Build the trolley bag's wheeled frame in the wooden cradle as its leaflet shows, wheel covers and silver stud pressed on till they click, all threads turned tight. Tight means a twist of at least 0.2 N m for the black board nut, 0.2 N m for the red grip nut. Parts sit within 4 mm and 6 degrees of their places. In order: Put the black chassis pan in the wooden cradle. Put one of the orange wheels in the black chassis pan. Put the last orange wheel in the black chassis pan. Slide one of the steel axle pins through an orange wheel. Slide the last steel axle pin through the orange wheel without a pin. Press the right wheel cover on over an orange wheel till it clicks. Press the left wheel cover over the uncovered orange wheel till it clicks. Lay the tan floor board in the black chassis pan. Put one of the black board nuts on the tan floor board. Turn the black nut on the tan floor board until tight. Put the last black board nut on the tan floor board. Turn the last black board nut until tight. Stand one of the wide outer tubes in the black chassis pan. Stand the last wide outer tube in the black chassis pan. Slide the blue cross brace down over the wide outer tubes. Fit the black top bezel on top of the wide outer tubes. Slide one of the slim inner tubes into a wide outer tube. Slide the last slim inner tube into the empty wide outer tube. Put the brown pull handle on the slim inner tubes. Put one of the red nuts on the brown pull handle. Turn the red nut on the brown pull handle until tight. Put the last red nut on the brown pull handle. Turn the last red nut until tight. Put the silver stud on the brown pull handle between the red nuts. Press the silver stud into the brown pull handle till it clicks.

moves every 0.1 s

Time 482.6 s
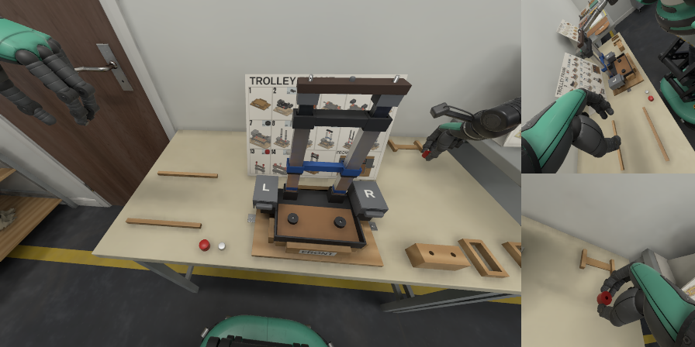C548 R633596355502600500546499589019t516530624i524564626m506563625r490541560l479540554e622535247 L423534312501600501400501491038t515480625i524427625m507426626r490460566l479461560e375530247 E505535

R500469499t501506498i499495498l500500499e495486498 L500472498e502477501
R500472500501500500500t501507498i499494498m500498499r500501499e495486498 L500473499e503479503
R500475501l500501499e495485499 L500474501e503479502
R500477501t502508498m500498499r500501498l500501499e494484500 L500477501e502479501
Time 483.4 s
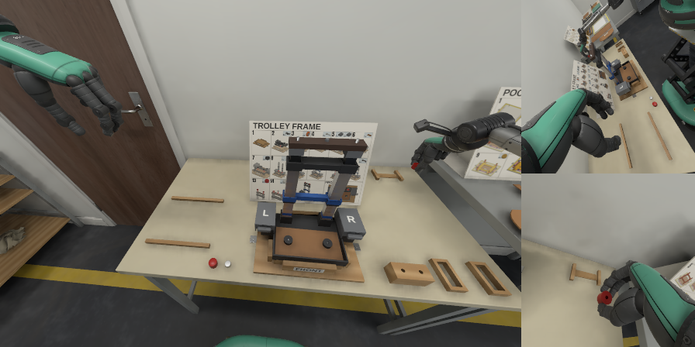C542 R634599365501600501546499589017t516531624i524563626m506562624r490543557l478542551e618546258 L424537322501600502400501491038t515480625i524427625m507426626r490460566l479461560e378536259 E505535

R500478500500500499500t501510498i498492498m500498500r500500499e493484501 L500478501e503481502
R500477500t501509498i499493498e492484502 L500477501e504481502
R500477500t501508498m500499500e492485502 L500477500e504481503
R500481500t501506498i499494498e491486503 L500480501e504483503
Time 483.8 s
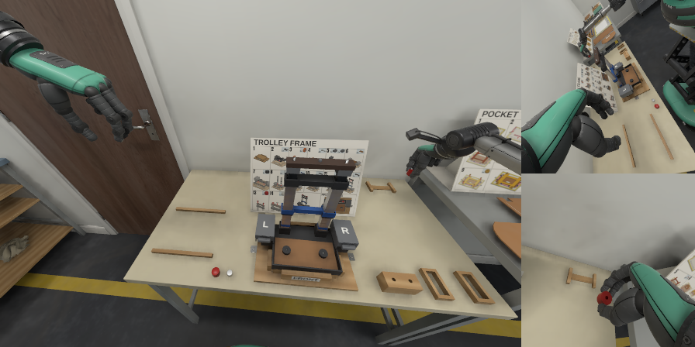C540 R634601369501600500546499589017t516531624i524563626m506562625r490543556l478542551e616551262 L424539327501600502400501491038t515480625i524427625m507426626r490460566l479461560e380540264 E505535

R500486501499500500500t501505499i499495499m500500499r500500501l501499501e491489503 L500485501e503486501
R500493501t501504499i499496499m500501500r500499502l501499502e492497503 L501492501499500500500e504495503
Rr500499503l501499503e495504502 L500498501e503502504
R501500500t501505499 Le502504503
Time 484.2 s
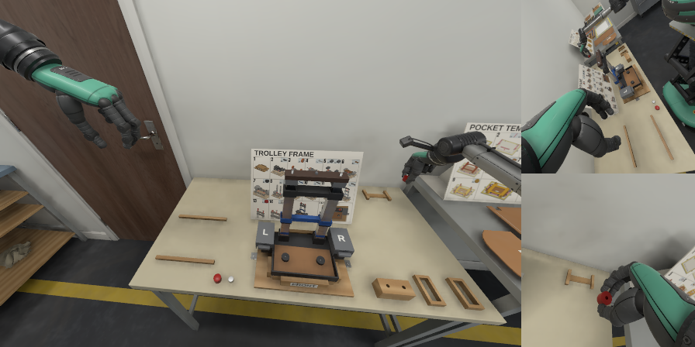C539 R634605372501600499546500589018t515530624i524563626m506563625r490542558l479541553e613556266 L425543330501600501400501491038t515480625i524427625m507426626r490460566l479461560e381544268 E505535

Rm500499500
hold
hold
R491493496500495499500 L500499499
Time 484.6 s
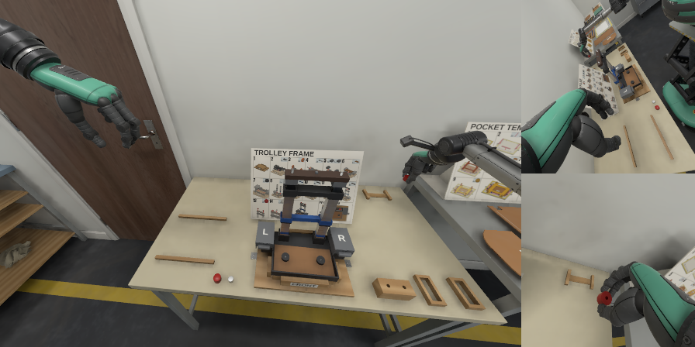C539 R635605372501600499546500589018t515530624i524563626m506562625r490542559l479541554e613556265 L424542330501600501400501491038t515480625i524427625m507426626r490460566l479461560e381544268 E505535

R481488492500489499500
R473483488500484499500t501504499r500499501
R470480487500481499500m500501500l500499501
R468479486500480499500i499496499
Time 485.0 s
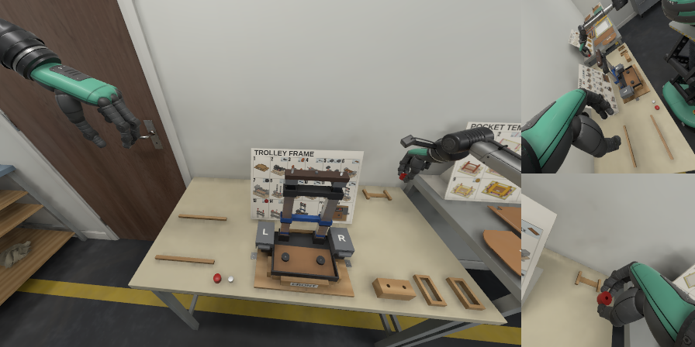C539 R626599368503600500528499596018t515530624i524563626m506562625r490541560l479540554e617555259 L425542330501600501400501491038t515480625i524427625m507426626r490460566l479461560e381544268 E505535

R467479486500479499500r500500501
R467479486500479499500t501506499m500498500
R467479486500479499500t501507498i499495498m500498499r500501499l501501499
R467479486500480499500
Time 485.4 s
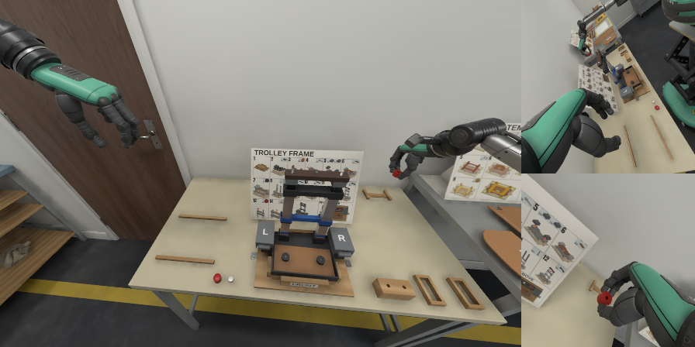C539 R613591363505600502500498600018t515530624i523563626m506562625r490541561l479540555e621553254 L424542330501600501400501491038t515480625i524427625m507426626r490460566l479461560e381544268 E505535

R467479486499480499500t501506499r500501498l500501499
R467479486499479499500t501508499i500494499m500498500l500500499
R468479486500479499500t502512497i499492498m500497499r500500498l500500498
R468479486500479499500r499501498l500501498
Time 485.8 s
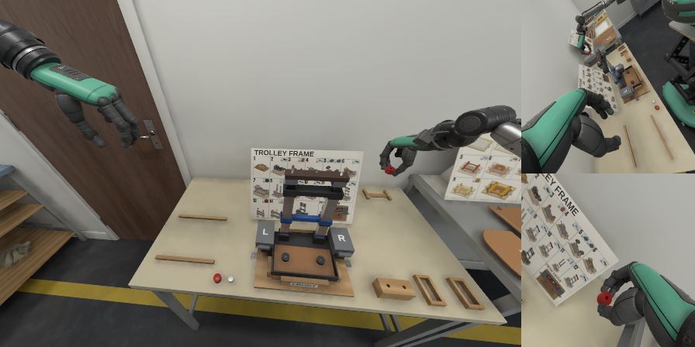C539 R600583357506600503472498596017t515530625i524563626m506562625r490542559l479541553e622551252 L424542330501600501400501491038t515480625i524427625m507426626r490460566l479461560e381544268 E505535

R467479486500480499500t501508497i499494498m500498499r499501498
R467478487500480499500t501506499i499495499m500499500
R467479487500480499500t501504499m501500500r500499500l501499501e499494505
R468479487499479499500t501505499r500499501
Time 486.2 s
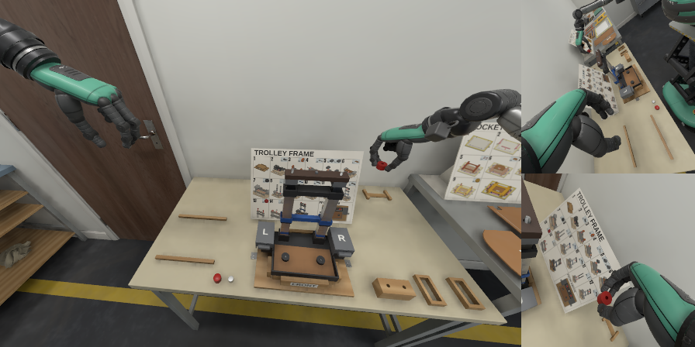C539 R586574352507600506447499584018t516530625i524563626m506562625r490543557l478541552e622550253 L424542330501600501400501491038t515480625i524427625m507426626r490460566l479461560e381544268 E505535

R469480486499479499500t501505499r500499502
R471481487499480499500t501504499i500496499m499500500r500500502l500500502
R473483488500480499500t501503499i500497499r500500502
R476485489499480500500m500501500r500499503l500499502
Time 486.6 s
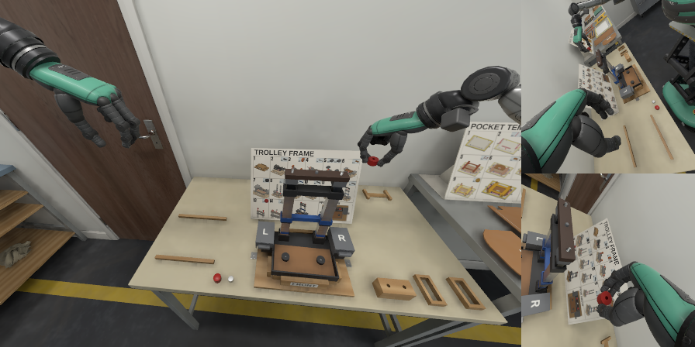C539 R575566347507599508425500566019t516530625i524563626m506563625r490542560l478541554e620548257 L424542330501600501400501491038t515480625i524427625m507426626r490460566l479461560e381544268 E505535

R478488489498480500500l501499502
R481490491498480500500t501506499i499496499m500499500
R483491492498480501500t501508498i499495498m500497499r500500499l501500499
R484493492497480501500t501509498i499494498r500501497l500501498
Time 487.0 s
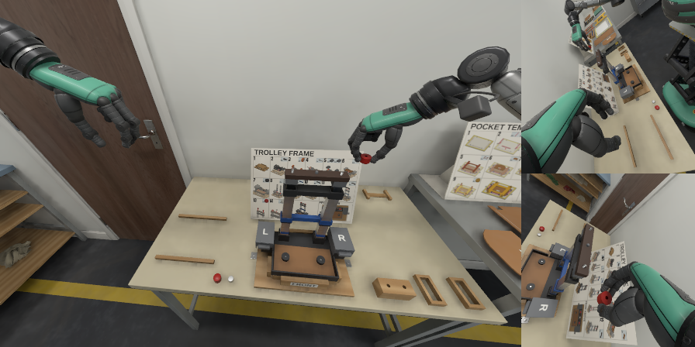C539 R566562343504600507409501542018t516530624i524563626m506563625r490541562l479540556e617549262 L425542330501600501400501491038t515480625i524427625m507426626r490460566l479461560e381544268 E505535

R485493492497480500500
R485493492497480500500r500501497l500501498
R485493492497480501500l500501498
R485493491497480501500
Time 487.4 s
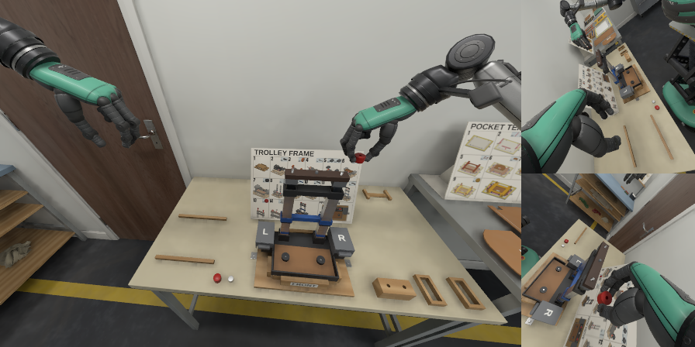C539 R560559340501600504401501515018t516530624i524563625m506562625r490542558l478541553e612548269 L425542330501600501400501491038t515480625i524427625m507426626r490460566l479461560e381544268 E505535

R485493492498480500500
R485493492498480500500r500501499
R485493492497480500500t501507499e486494515
R486495493497482500500e486494514
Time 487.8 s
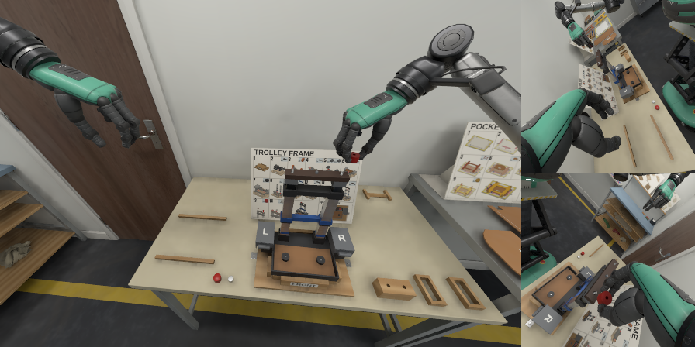C539 R554557336500600502401500487018t516530624i524563625m506562625r490543557l478541552e606547275 L424542330501600501400501491038t515480625i524427625m507426626r490460566l479461560e381544268 E505535

R488498494498484500500t501507498i499495499m500499500e488497511
R492508495499489500500t501506498r500499501e493503506
R496516497499494500500t501505499i499496499m499500500r500499502l501499501e498507501
R499513499t501504499i499496499r500499502l501499502
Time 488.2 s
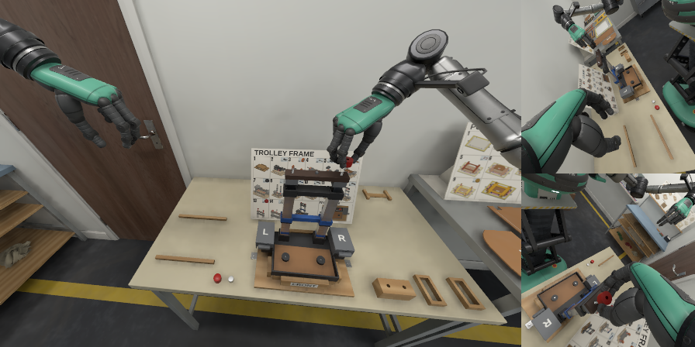C539 R550560334500600500404500471018t516530624i524563626m506563625r490542558l478541552e604548278 L425542330501600501400501491038t515480625i524427625m507426626r490460566l479461560e381544268 E505535

R500505500r500499502l501499502
Rt501504499m501500500r500500502l500500502
hold
Rt501506499m501499500
R500501500i499495499
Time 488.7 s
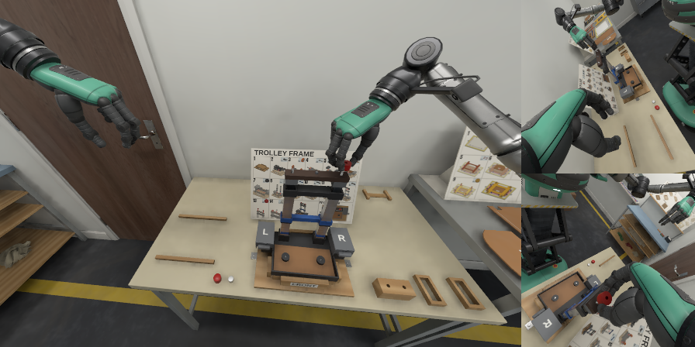C539 R550561334499600499405499470018t516530624i524564626m507563625r490542561l478540555e604548278 L425542330501600501400501491038t515480625i524427625m507426626r490460566l479461560e381544268 E505535

R500503500r500500499
R500505500t501505499i499496499
R500506501t501504499m499500500r500499500
R500507501t501503499r500499501
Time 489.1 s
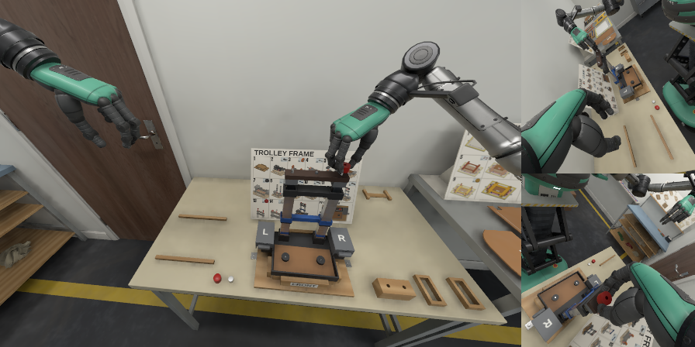C539 R550563335499600499405499470018t516530625i524564626m506563625r490541560l478540555e604549278 L425542330501600501400501491038t515480625i524427625m507426626r490460566l479461560e381544268 E505535

R500508500i500497499r500499502l501499501
R500507499t500502499l501499502
Rt500504499r500500502
Rt501507499i499497499m500498499r500501500l500501500
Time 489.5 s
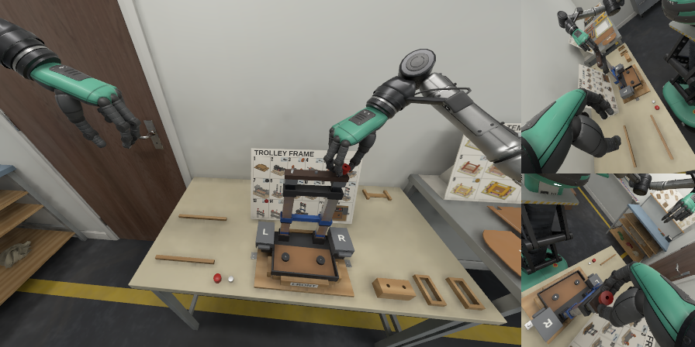C539 R550565335499600500404499470019t515529624i524563625m506563625r490540562l479539557e604550277 L425542330501600501400501491038t515480625i524427625m507426626r490460566l479461560e381544268 E505535

Rt501510498i499495499m500496499r500501498l500501498
Rt501510498r500500497
R500501500t501509498r500500497l500500498
R500501500500504501500t501506499i499496499m500498499r500500497l500501498
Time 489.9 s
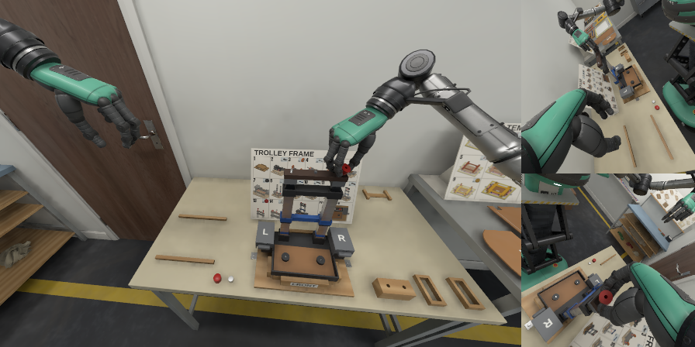C539 R550565335499600499404499470017t516531624i524563626m506562625r490541560l479540555e604550277 L425542330501600501400501491038t515480625i524427625m507426626r490460566l479461560e381544268 E505535

R501501501500523501500t501504499m501499499r499501498
R501500501499545500500t501503499i499497499m501500500r499501500
R502500500500557500500m500501500r500500502l501499502e533499462
R502499499500560501500t500503499m500501500r500499503
